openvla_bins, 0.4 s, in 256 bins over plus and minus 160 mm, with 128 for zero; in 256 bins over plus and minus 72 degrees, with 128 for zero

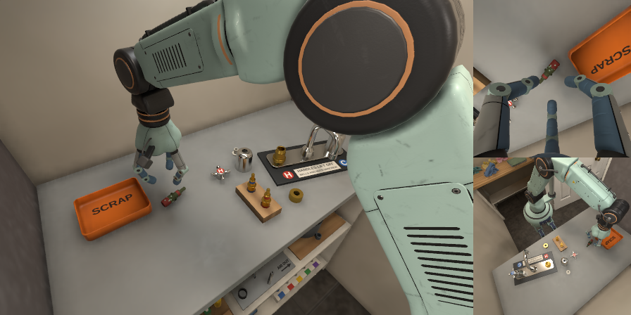R -169 40 560, -5 77 64, -86 -36 36, 48, tips 0 -32 147, 27 16 147, -28 16 147. Base. Camera 490, 5 -76 -64

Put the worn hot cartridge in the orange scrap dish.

129 135 136 127 143 140 85 128 128 128 128 128 128 128 128 128 128 128 128
